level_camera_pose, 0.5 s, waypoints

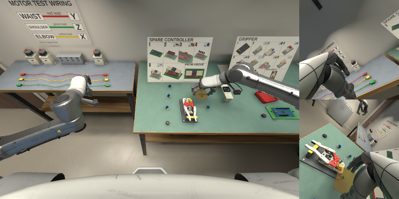R 314 588 455, 4 99 14, -98 1 20, 68, tips 12 10 134, 26 93 135, 7 93 135, -11 47 60. L -308 489 419, -9 87 49, 15 50 -85, 12, tips 16 -31 122, 18 -72 123, 6 -47 80, -11 -44 71. Base. Head 0 55. Camera 1531, 0 82 57, 100 0 0
R578647364504599514402501520068t500500500i500500500m500500500r500500500 L423622355491587549515550415012t500500500i500500500m500500500r500500500 B500500500 E500500

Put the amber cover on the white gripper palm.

R561648347501600500403501523053t501514499i499493500m500493499 L423622355492587549516550415011t500499500 E501500
